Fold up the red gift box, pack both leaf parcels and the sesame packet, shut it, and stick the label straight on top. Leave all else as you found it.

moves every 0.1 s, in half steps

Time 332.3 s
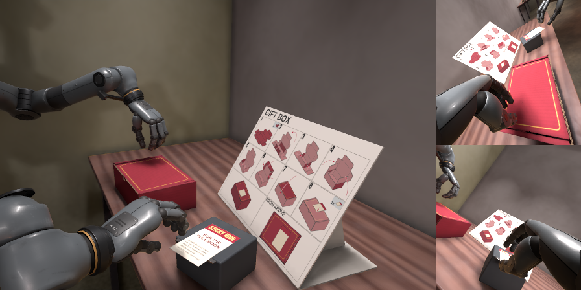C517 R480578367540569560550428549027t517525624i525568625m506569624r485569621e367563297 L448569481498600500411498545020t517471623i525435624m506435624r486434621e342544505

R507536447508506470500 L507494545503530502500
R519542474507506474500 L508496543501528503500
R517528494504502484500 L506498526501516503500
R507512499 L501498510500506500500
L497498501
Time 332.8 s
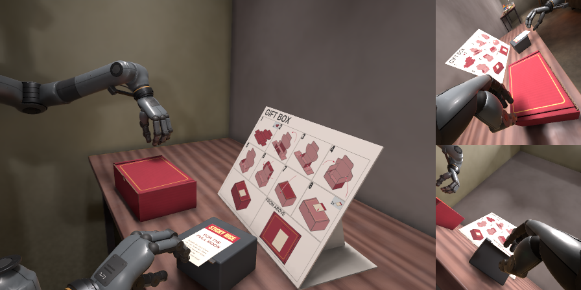C517 R483586360554557562537418543027t517525624i525568625m506569624r485569621e363573310 L449569490497600502421497561021t517472623i525435624m506435624r486434621e346540505

hold
hold
hold
R516500516t500506500i499494500m500495500r501494500
R530500528
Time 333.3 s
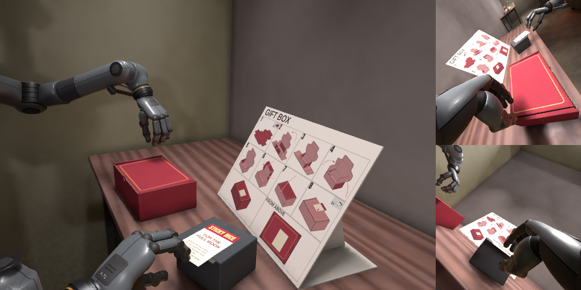C517 R484586360554557562537418544027t517525624i525568625m506569624r485569621e364573310 L449568490497600502421497561021t517472623i525435624m506435624r486434621e346540506

R536502534500502500500t500506500i499494500r501494500
R533502535t500505500i499494500m500495500r501494500
R520500522t500505500i499494500m500495500r501494500
R505498507t500505500i499494500m500495500r501494500
Rt500505500i499493500m500495500r501494499
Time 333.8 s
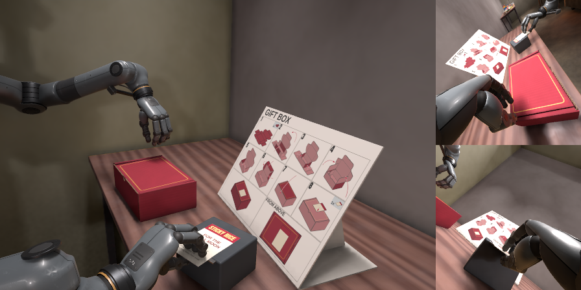C517 R491586368554557561538418543008t517534624i524558625m506560625r486558621e371575313 L449568490497600502421497561021t517472623i525435624m506435624r486434621e346540506

Rt500505499i499493499m500495500r501494499
Rt500506500i500498499m500495500r500495500
Rt500506500m500495500
Rt500505498i499494498m500499499r500495500
Rt501511496i499490498m500497498r500497499
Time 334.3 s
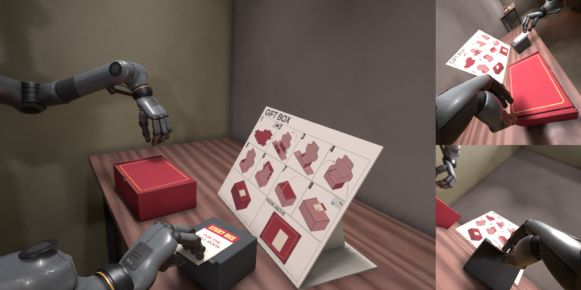C517 R491586368555557561537418543003t517537625i524556625m506556626r487553622e371575312 L449568490497600502421497561021t517472623i525435624m506435624r486434621e346540505

Rt502516493i499487496m500495496r500496498
Rt502517494m500496498r500496498
Rt502515494
hold
R500504500t502513495
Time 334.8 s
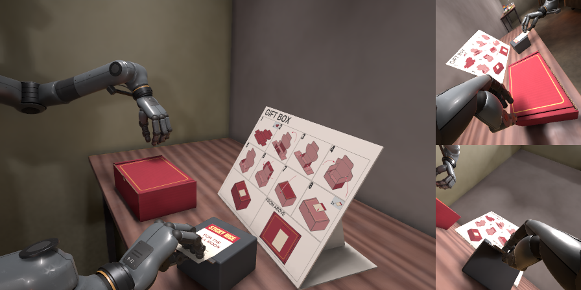C517 R491585368555557562537418543000t517540623i524554625m506555624r487552621e371575313 L449568490497600502421497561021t517472623i525435624m506435624r486434621e346540506

R501484503e503490481
R501464503
R501450503498500503500
R499444502498500503500
R499446502495500504500
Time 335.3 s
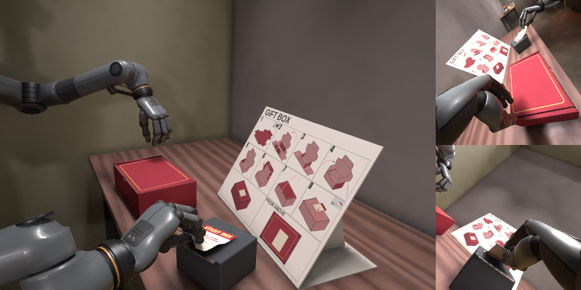C517 R491575368554558561539419544000t516541622i524552625m506555624r487549620e372570306 L449568490497600502421497561021t517472623i525435624m506435624r486434621e346540506

R500446500493500505500
R498446499491500509500
R497446498489500512500e522436439
R493446496485500515500
R488448493482500515500
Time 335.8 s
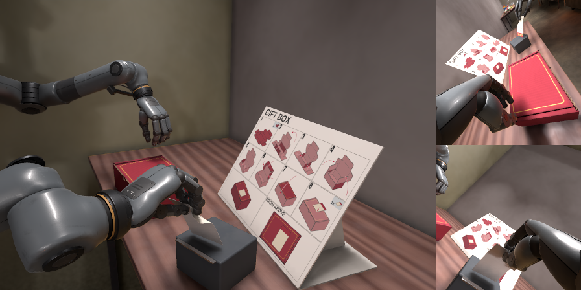C517 R491561367548569554545428552000t516541622i524552625m506555624r487548620e378556291 L449568490497600502421497561021t517472623i525435624m506435624r486434621e346540506

R485450490479500518500
R487454486479500518500m500496498
R493472492486500513500
R497490496
hold
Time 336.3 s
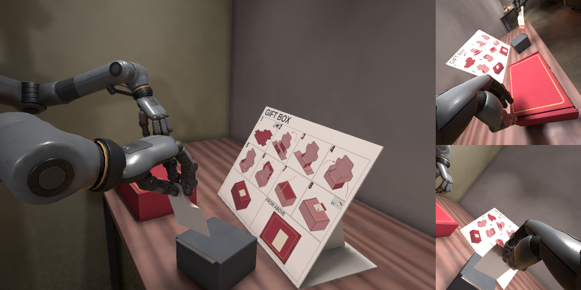C517 R488552364539581544553442561000t516541622i524552625m506555624r487548620e382545285 L449568490497600502421497561021t517472623i525435624m506435624r486434621e346540506

hold
R489502540500504500500
R478502581499508502500
R474500600499508502500e529556543
R475500598499510502500
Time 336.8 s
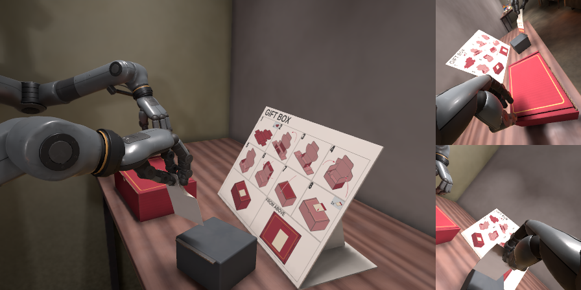C517 R484552378539582542556443559000t516541622i524552625m506555624r487548620e385551289 L449568490497600502421497561021t517472623i525435624m506435624r486434621e346540506

R475500598499510502500
R474500596497508501500 L499500497502500501500
R474500596497508501500t503511496
R474498596499510502500
R474500596499510502500
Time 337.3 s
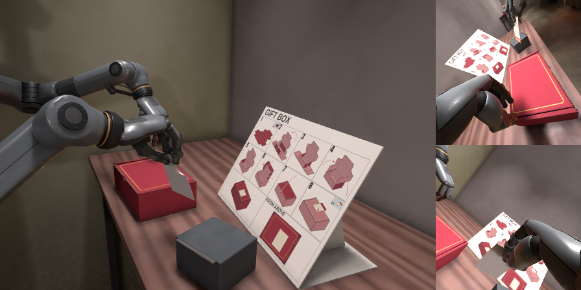C517 R478553403541583537562445556000t517541622i524552625m506555624r487548620e395567309 L449568489497600503421496561021t517472623i525435624m506435624r486434621e346540505

R475500594497508501500
R477502595498508503500
R476502597498508503500
R476502597499508502500
R473500597499508502500 L500498500
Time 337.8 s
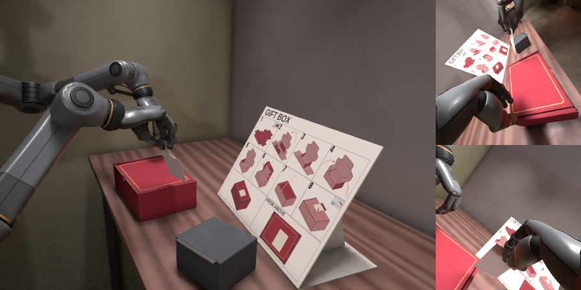C517 R470553432542585532568447551000t517541622i524552625m506555624r487548620e405574334 L449568490497600503421496561021t517472623i525435624m506435624r486434621e346540506

R474500596498508503500
R476502597498508503500
R476502597499508502500 L501500498
R476500592499506502500
R484500558499504502500 L498500499
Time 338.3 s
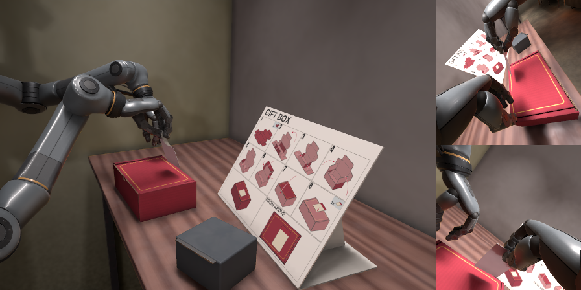C517 R463553458542587527573450547000t517541622i524552625m506555624r487548620e409573359 L449568489497600503421496561021t517472623i525435624m506435624r486434621e347540505

hold
hold
hold
hold
hold
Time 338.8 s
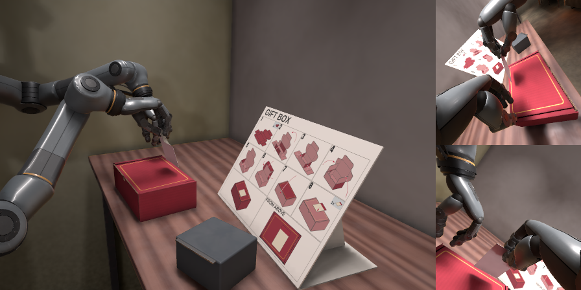C517 R462553460542587527573450546000t517541622i524552625m506555624r487548620e409572361 L449568489497600503421496561021t517472623i525435624m506435624r486434621e346540506

R495516497504506500500t503510496m500495497 L503502495
R490532492508512502500 L507504488
R487538490510510499500 L508506486
R485536490509504491500 L510506487
R480532487510500485500e477516451 L510506487
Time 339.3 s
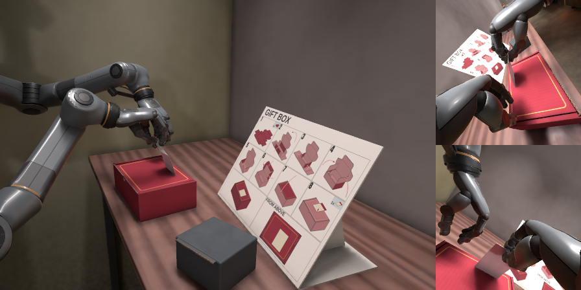C517 R460559459544585529576447539000t517541622i524552625m506554623r487548620e403576357 L450569487497600503421496561021t517472623i525435624m506435624r486434621e348540504

R474530481512500482500m500496498e474516444 L508506486
R471528482512500482500e470514447 L508506486
R475530484511500483500 L507504488501500498500
R478534486509500484500 L507506488
R480536487509500484500 L508508486
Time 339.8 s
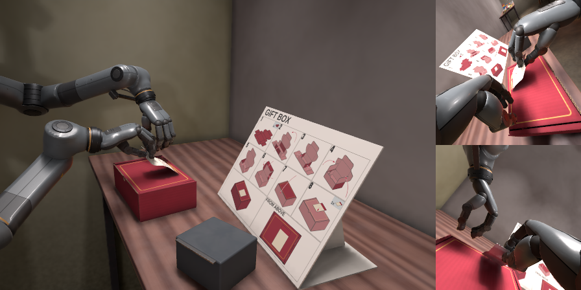C517 R454567455557573538566432532000t517540622i524552625m506554623r487548620e396579344 L452571484497600503421496561021t517472623i525435624m506435624r486434621e350541503

R482534488510500485500 L508506486
R483534490510500487500 L507504488
R490522494505500491500
L501502498
hold
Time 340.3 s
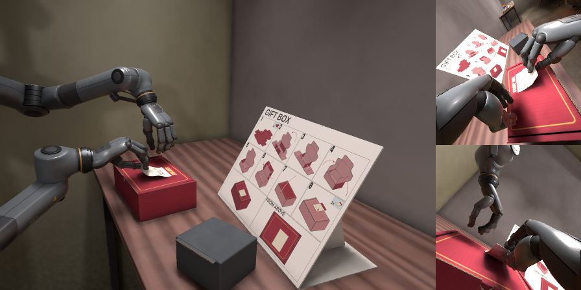C517 R450575452565564542558423528000t517540622i524552625m506554623r487548620e392580337 L454572481497600503421496561021t517472623i525435624m506435624r486434621e351542502

hold
hold
hold
R500498500
L500498500
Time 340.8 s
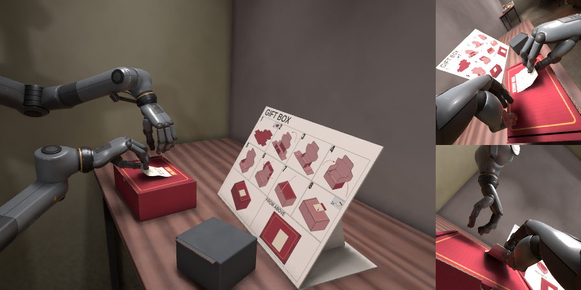C517 R450575452564564542558423528000t517540622i524552625m506554623r487548620e392580338 L454572481497600503421496561021t517472623i525435624m506435624r486434621e351542502

R498498499
hold
hold
hold
R499500502 L503502495
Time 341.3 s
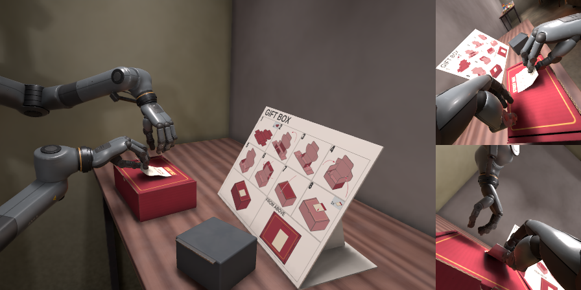C517 R450575452564564542558423528000t517540622i524552625m506554623r487548620e392580338 L454572481497600503421496561021t517472623i525435624m506435624r486434621e351542502

R496500503 L506504490
R496500503501500498500t501511497m500497499 L508504486
R496502503 L508504486501500498500
R495502502 L508504486
R495500502 L509502489
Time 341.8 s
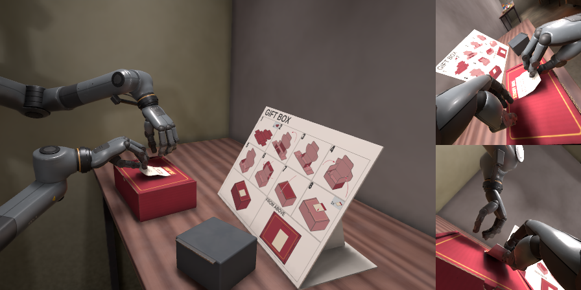C517 R449575453565563542557423528000t517541623i524552625m506554624r487548620e391580338 L456573477498600503421497561021t517472623i525435624m506435624r486434621e353542501

R497500501 L506500494
L502500497
hold
hold
L514506476
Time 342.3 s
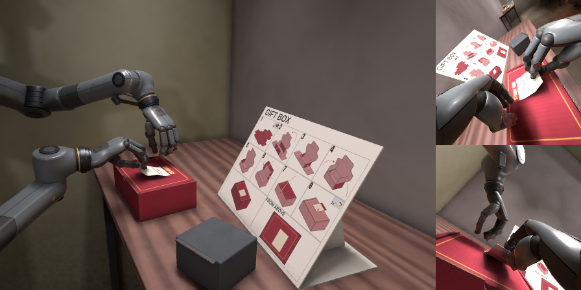C517 R448575453565563542557423528000t517541623i524552625m506555624r487548620e391580338 L457574476498600503421497561021t517472623i525435624m506435624r486434621e353542500

R499502502500502500500 L529512452
L537512441
R500500500501502498500 L536514444
R500500500501502498500 L522518464501500498500
R499500502 L509524484
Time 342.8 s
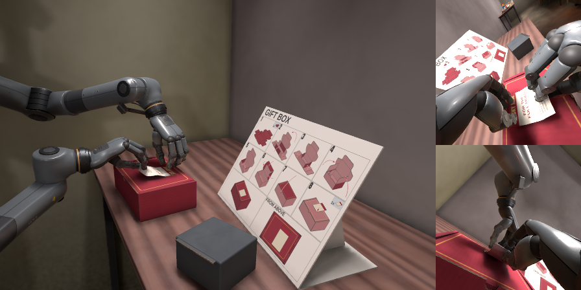C517 R448575453566563542557422526000t517541623i524552625m506555624r487548620e391580339 L465577464498600504421496561021t517472623i525435624m506435624r486434621e361543493

L502526497
L500526500
L500518500
Rt502512496m500495498 Li500498501
Lm500498501
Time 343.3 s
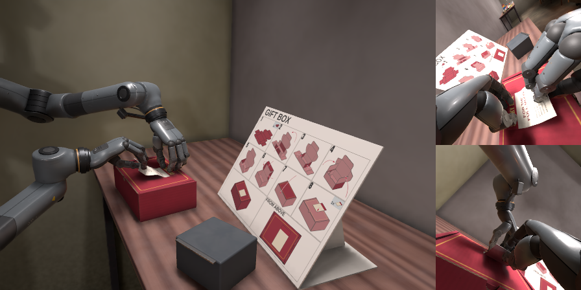C517 R448575453566562542557422526000t517541623i524552625m506554624r487548620e391580339 L466580463500600503421498561019t517472623i525437624m506436624r486434621e361544492

Li500497502
hold
Lt500500501i500496502
Rt501506498i500495498m500497499 Lm500498501
Rt500499500i500499500m500499500 Li500494501m500498501
Ri500501500m500501500r500501500 Li501494502
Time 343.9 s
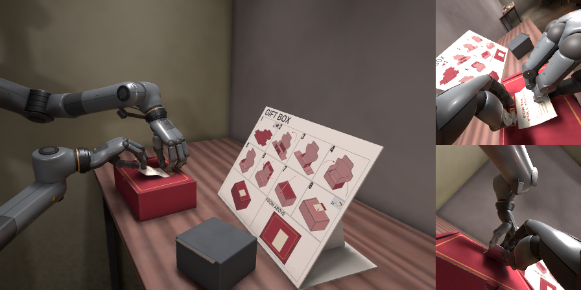C517 R448575453566562542557422526000t516540623i524552625m506554624r487548620e391580339 L466580463500600503421498561019t517472624i525437624m506435624r486434621e361544492

Rt500498500i500502500m500502500r500502500 Lt500500499i501493501m500498501
Rt500498500i500503500m500503500r500503500 L498518503
Rt500497500i500503500m500504500r500504500 Lm500498501
Rt500491500i501511500m500509500r499512500 Li501493502
Rt501483500i501515500m500514501r499516501 Li501492502
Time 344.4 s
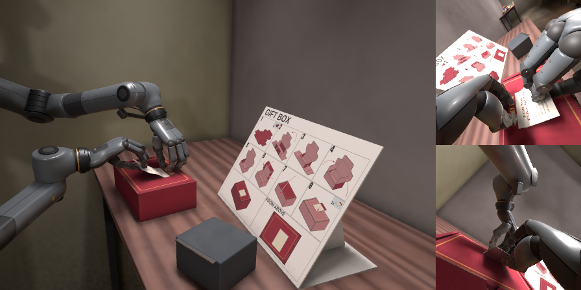C517 R448575453566562542557422526006t516535623i524556625m506559624r487554620e391580339 L466580463500600503421498561020t517472623i525436624m506434624r486434621e361544492

Rt501482499i501514500
Rt502485499m500507500r499511501
Rt502490499 Li501491502
hold
R490498497t501496500 Lm500498502
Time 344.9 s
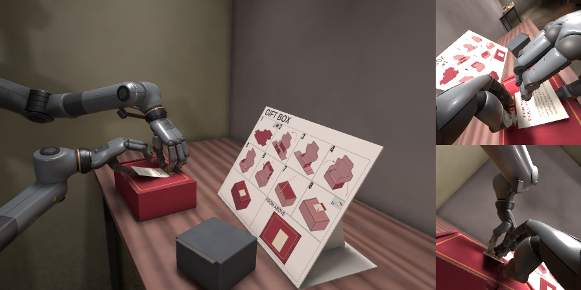C517 R449575453566562541557422526037t517517623i526570625m506571624r485570621e391580339 L466580463500600503421498561020t517472623i525436624m506434624r486434621e361544492

R478496490t501499500 Li501490503
R469496485t501500500e489502483
R471498482t500505501e489500483 Li501490502
R476500485t499507501
R476500485
